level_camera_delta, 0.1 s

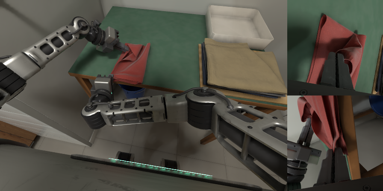R -136 410 338, 0 34 94, -7 94 -34, 3. L -86 403 509, 70 65 28, 70 -70 -15, 2. Base. Head 9 58. Camera 1212, 0 85 53, 100 0 0

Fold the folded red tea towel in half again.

R500500499500500500501 L500500500500500500510 B500500500
